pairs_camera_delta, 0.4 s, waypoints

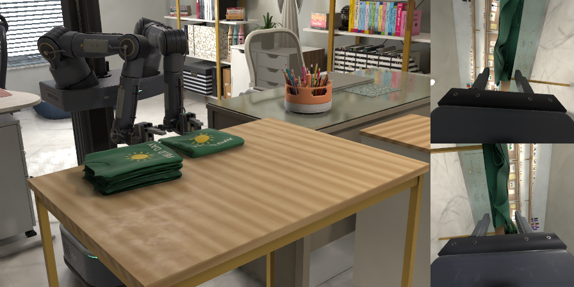R -174 -2 1682, 72 14 -68, -8 -96 -27, 56. L -53 -36 1768, 47 20 -86, 6 96 26, 56. Base. Camera 531, -3 -95 -32

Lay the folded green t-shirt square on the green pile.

R: position x=-8 y=-32 z=-1 rotation rx=-0.1 ry=+0.6 rz=-0.2 | L: position x=-8 y=-30 z=+1 rotation rx=+0.1 ry=+0.0 rz=+0.0 | base forward=+0 left=+0 turn_left=+0.0
